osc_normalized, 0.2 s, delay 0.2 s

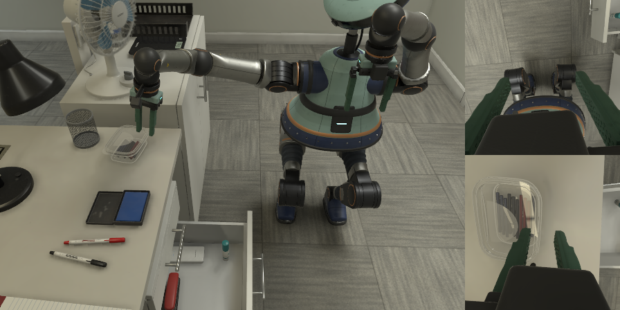R 367 -638 836, -3 -18 -98, 22 96 -18, 29. L 410 -34 959, 0 0 -100, 0 -100 0, 80. Camera 1248 -343 1514, -75 -3 -66, -4 100 -1

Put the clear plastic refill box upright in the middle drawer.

[0.005, -0.049, -0.112, 0.000, 0.000, 0.014, 0.28, 0.000, 0.000, 0.000, 0.000, 0.000, 0.000, -1.00]
